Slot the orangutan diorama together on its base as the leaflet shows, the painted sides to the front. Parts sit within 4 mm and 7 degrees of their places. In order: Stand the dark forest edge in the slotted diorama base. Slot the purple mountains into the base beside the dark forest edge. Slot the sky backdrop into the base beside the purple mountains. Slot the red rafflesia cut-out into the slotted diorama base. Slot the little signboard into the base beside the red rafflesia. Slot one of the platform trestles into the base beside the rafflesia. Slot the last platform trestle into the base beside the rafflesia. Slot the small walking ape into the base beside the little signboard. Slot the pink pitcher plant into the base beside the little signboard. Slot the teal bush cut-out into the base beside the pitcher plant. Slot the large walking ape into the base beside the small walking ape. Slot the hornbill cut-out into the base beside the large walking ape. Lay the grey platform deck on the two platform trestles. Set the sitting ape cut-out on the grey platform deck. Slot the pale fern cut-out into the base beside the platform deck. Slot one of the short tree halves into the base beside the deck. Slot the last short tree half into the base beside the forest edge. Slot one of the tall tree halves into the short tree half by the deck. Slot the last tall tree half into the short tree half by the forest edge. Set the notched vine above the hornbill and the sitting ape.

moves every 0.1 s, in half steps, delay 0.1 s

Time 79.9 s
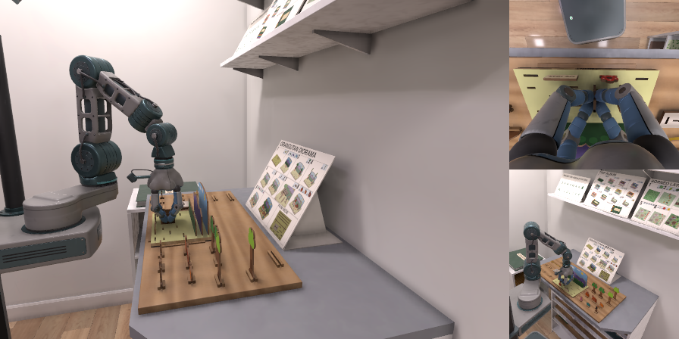C512 R428585495501600500547499588006t500489656i514500656m500514657r489500657e373475508

Rt500497500i503500500m500503500r497500500
Rt500494500i506500500m500505500r493500500
Rt500491500i509500500m500508500r491500499
Rt500491501i509500501m500508500r491500500
Rt500495501i503500501m500503500r495500500
Rt500499501i499500501r499500501
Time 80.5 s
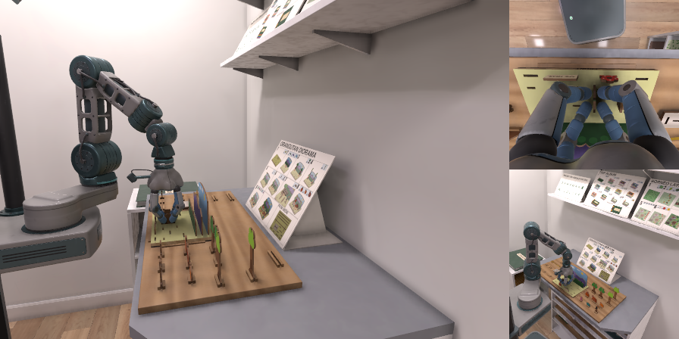C512 R428585495501600500547499588023t500480657i523500656m500521657r480500657e373475508

hold
Rt500501500
hold
hold
hold
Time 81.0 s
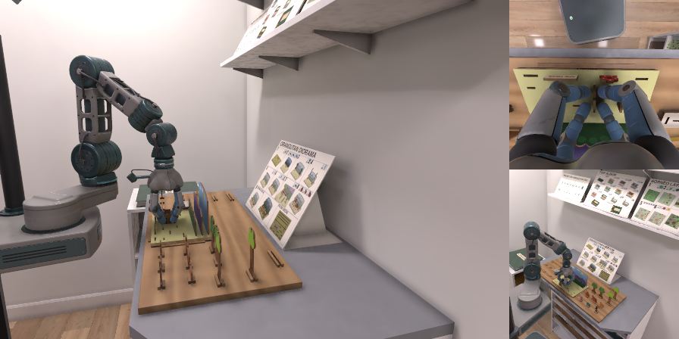C512 R428585495501600500547499588024t500478658i522500657m500522657r479500658e373475508

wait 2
R500486500
R500470497500502500500
R500456486500508500500
R501452470500514500500t500498500i502500500m500502501r498500500
R501458452500524500500
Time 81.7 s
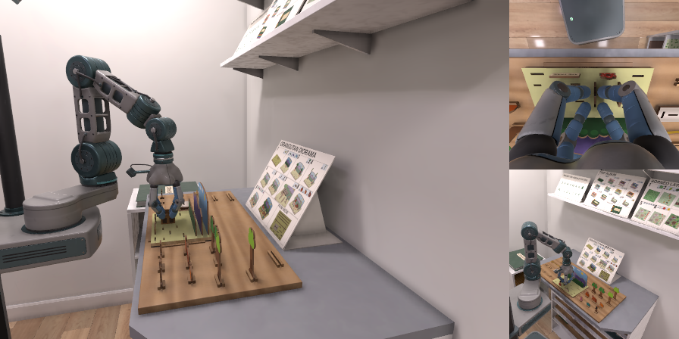C512 R428580494501600500549499587024t500479658i522500657m500522657r479500658e369475509

R501470438501532501500
R507480429501536501500m500501500
R509486429501538501500
R514488430499538501500
R515490432499538501500
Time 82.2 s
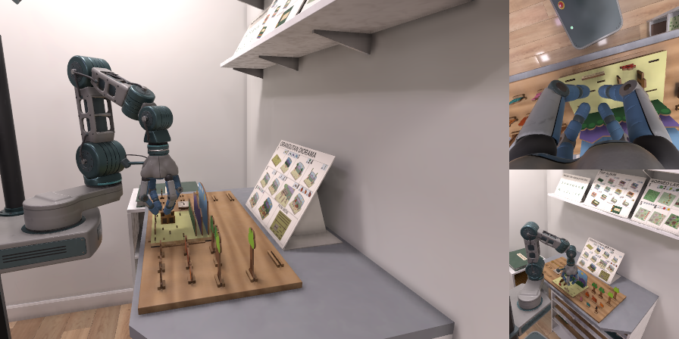C512 R429572478501600501572498570028t500477658i523500657m500523658r477500658e371475508

R518492432500536500500
R519494433500536500500
R521496434500538500500
R522498436500538500500
R525500436500536500500
